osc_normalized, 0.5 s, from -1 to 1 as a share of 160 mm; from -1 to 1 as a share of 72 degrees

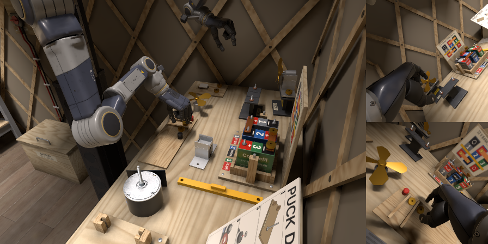R 263 59 57, 0 -1 -100, 98 18 0, 22, tips 15 21 125, 15 72 125, 7 44 74, -10 40 66, -22 39 60. L 364 346 260, 48 -21 -85, -78 35 -52, 31, tips 15 -15 125, 15 -78 125, 6 -43 74, -10 -41 66, -22 -39 59. Base. Camera 579 -625 574, -34 75 -57, 92 38 -5

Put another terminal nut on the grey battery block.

[0.010, -0.017, -0.167, 0.006, 0.001, 0.000, 0.55, 0.000, 0.000, 0.000, 0.000, 0.000, 0.000, 0.000, 0.000, 0.000, 0.000, 0.000, 0.000, 0.000, 0.000, 0.000, 0.000, 0.000, 0.000, 0.000, 0.000, 0.000, 0.37, 0.000, 0.000, 0.000, 0.000, 0.000, 0.000, 0.000, 0.000, 0.000, 0.000, 0.000, 0.000, 0.000, 0.000, 0.000, 0.000, 0.000, 0.000]
